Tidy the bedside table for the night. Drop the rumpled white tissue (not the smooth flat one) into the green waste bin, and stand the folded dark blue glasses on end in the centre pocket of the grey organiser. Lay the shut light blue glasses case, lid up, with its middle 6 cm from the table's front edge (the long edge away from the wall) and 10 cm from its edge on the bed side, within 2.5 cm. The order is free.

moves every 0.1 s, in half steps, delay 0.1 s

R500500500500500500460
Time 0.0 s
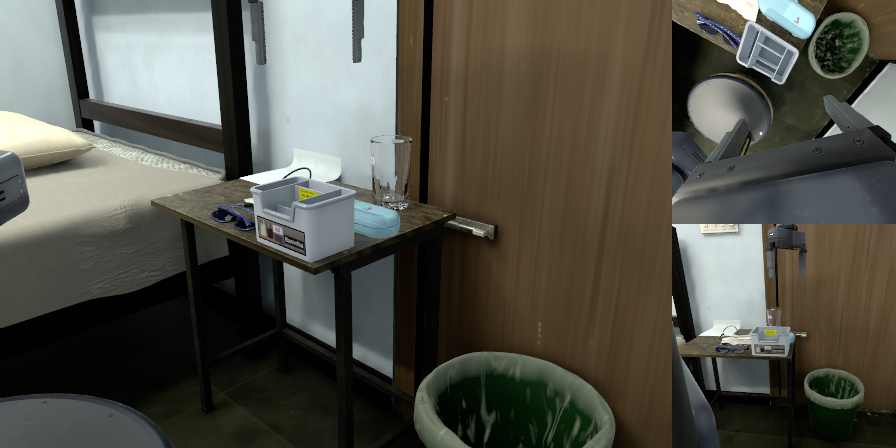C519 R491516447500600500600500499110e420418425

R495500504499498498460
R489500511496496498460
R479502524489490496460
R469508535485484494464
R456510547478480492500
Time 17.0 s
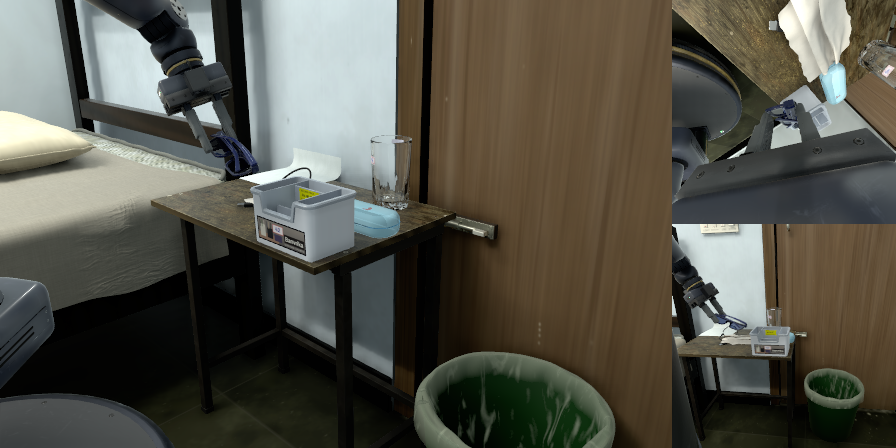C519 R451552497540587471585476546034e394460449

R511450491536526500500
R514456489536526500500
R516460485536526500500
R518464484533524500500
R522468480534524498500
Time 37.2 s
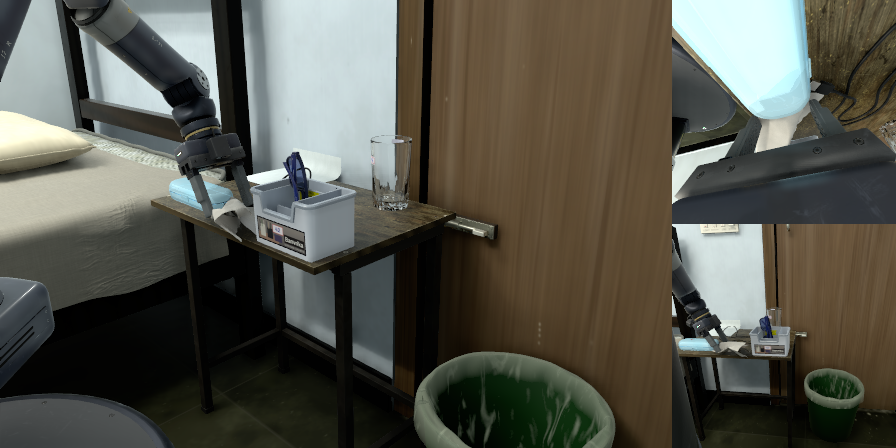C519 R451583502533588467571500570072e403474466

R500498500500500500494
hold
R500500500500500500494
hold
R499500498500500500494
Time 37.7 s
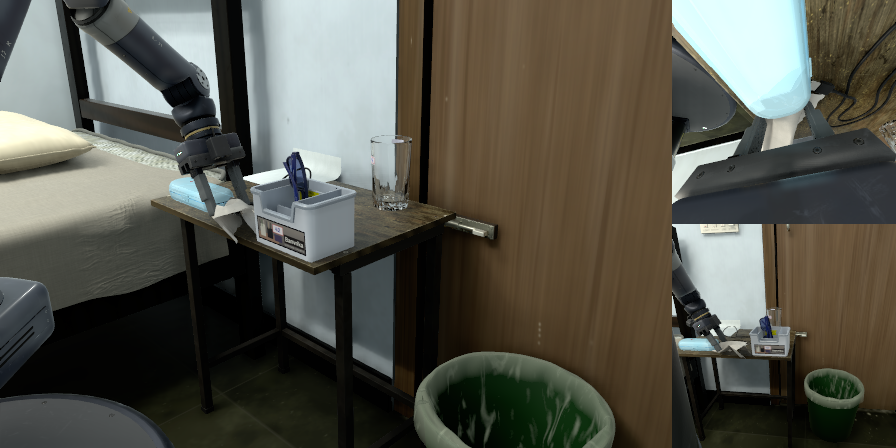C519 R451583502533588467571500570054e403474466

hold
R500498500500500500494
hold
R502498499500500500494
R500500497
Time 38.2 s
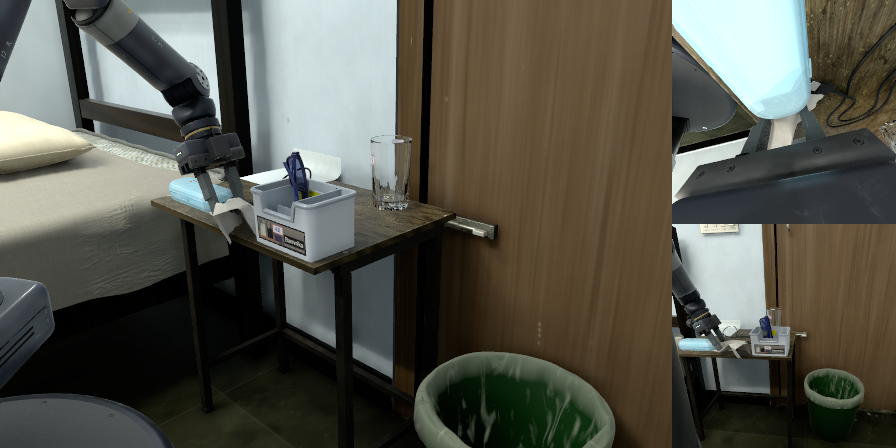C519 R451583502533588466571500570042e403474466

R499500498500500500494
hold
R500498500502500499494
hold
R500498500500500500494
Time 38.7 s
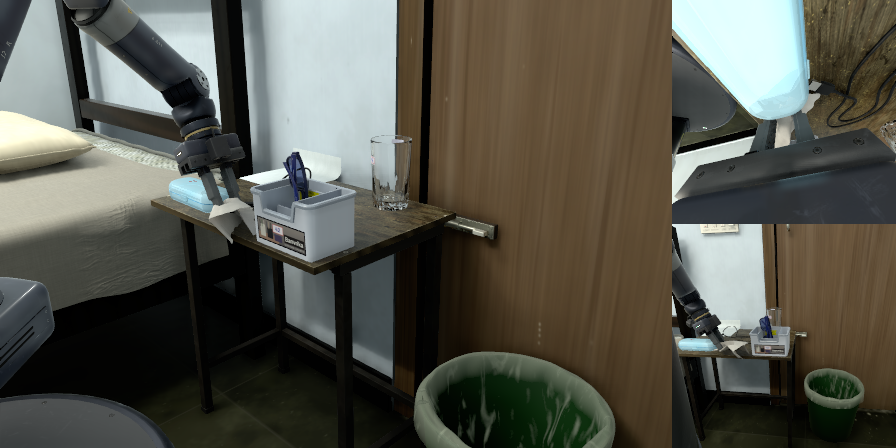C519 R451583502533588467571500570024e403474466

hold
R499500498500500500494
hold
R502498499500500500496
R502498499
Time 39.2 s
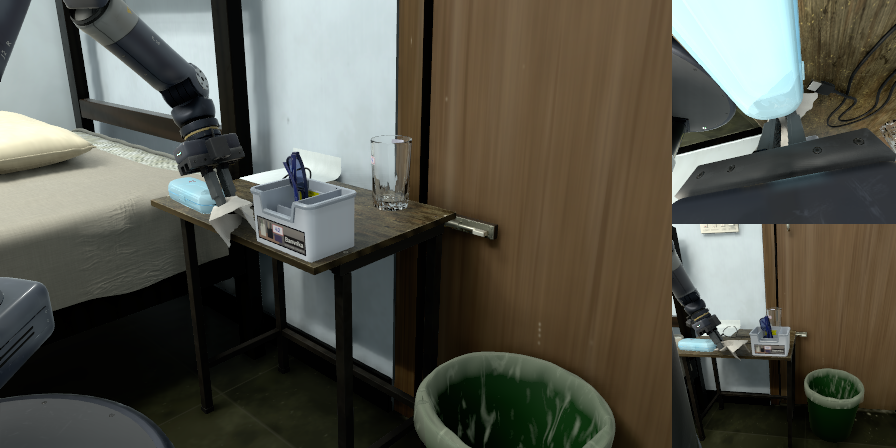C519 R450583502533588467571500570012e403474466

R500500500500500500497
R499500498
hold
hold
hold
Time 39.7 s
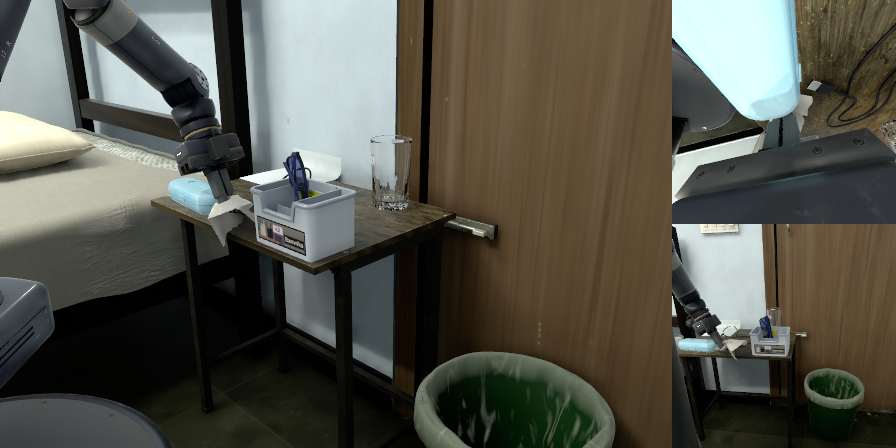C519 R451583502533588467571500570002e403474466

R500498500500500500504
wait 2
R500498500498500497500
R500494500494500492500
R500490500487500487500
R499488498482500484500
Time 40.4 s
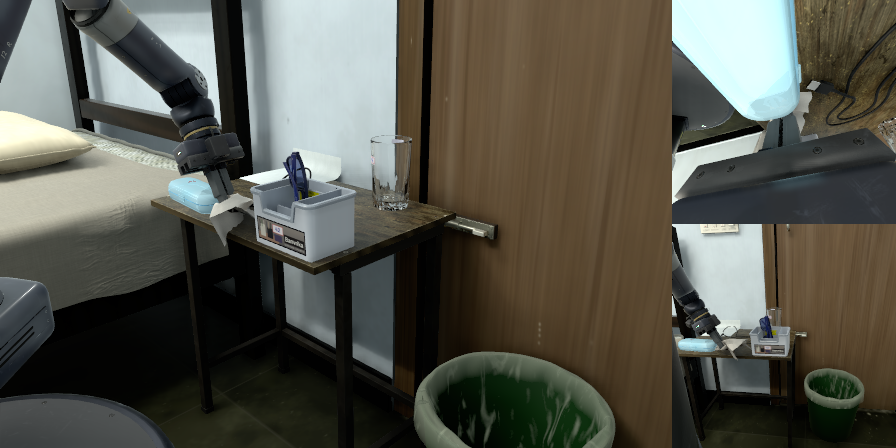C519 R451582502536586465571500570003e403474467

R499488498480500480500
R502486499478500479500
R500486500477500477500
R500486500477500477500
R500486497478500479500
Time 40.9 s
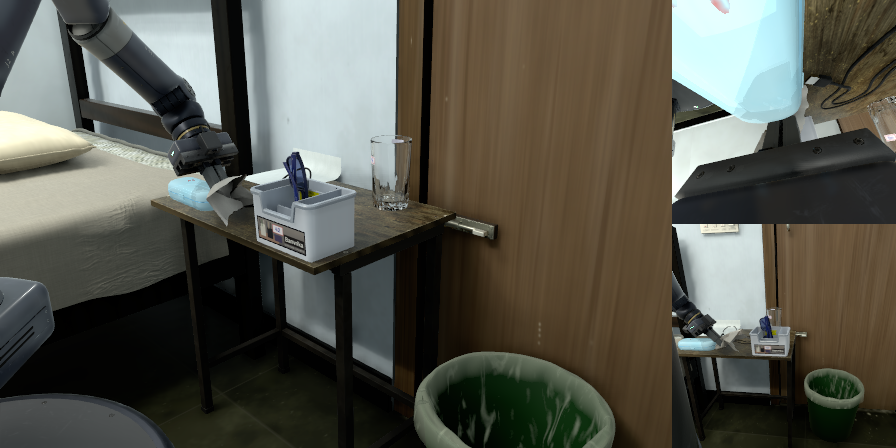C519 R451579502550570450571500570003e400480474

R500488497478500479500
R500486497479500476500
R502486499477500477500
R502484499478500479500
R500482497477500477500
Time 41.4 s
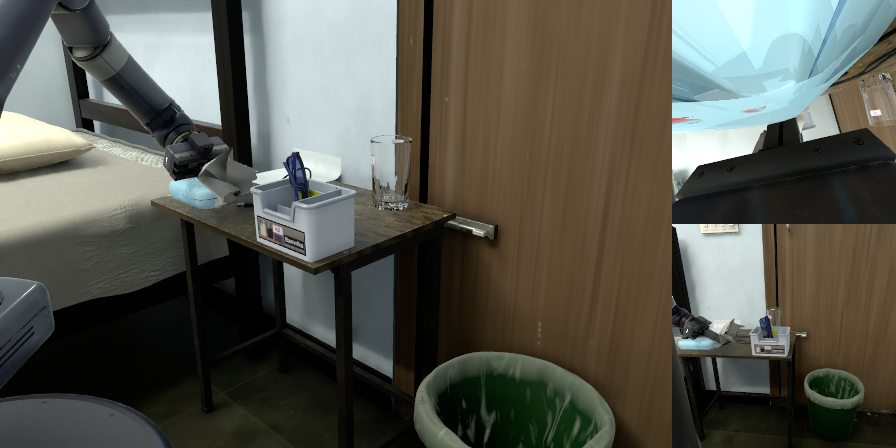C519 R451576502562547437571500571003e397487482

R499480498476500476500
R499482498473500475500
R497482500472500474500
R498484501476500476500
R497486500480500480500
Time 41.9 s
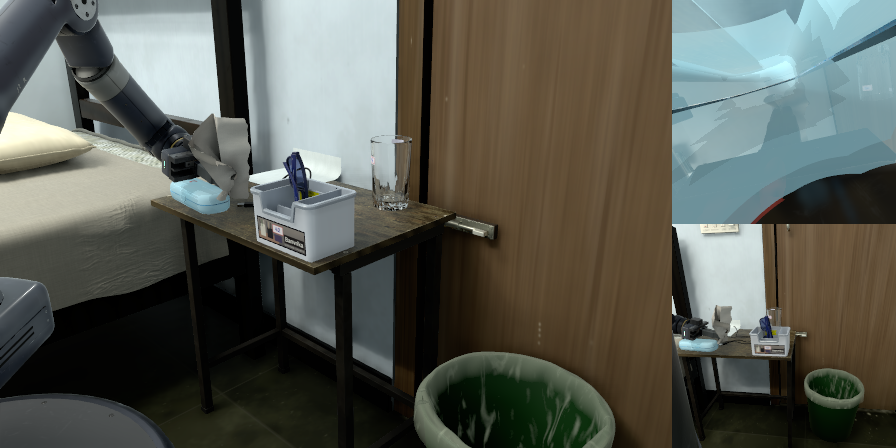C519 R451570502569520431571500570002e396495488

R497492500483500485500
R499498498487500490500
R500500497491500492500
hold
R502506496
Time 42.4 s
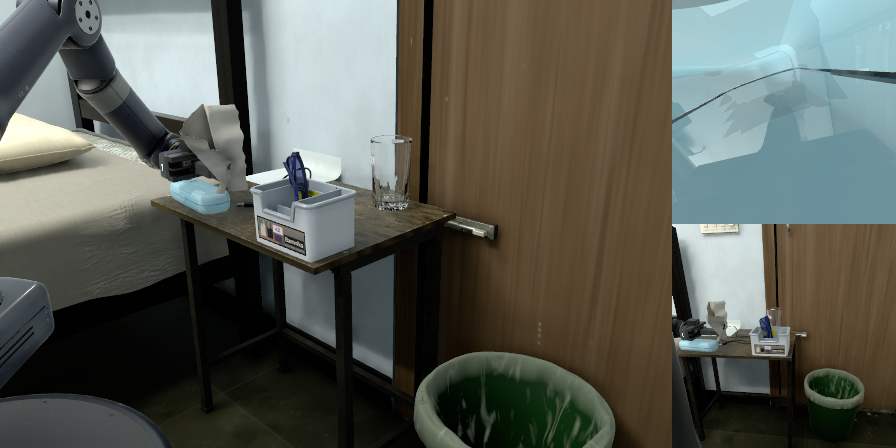C519 R450567503570506429571499570002e395500490

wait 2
R502502496497500500500
R502494496501500504500
R502484496507500509500
R499474496515500516500
R495470494522500521500
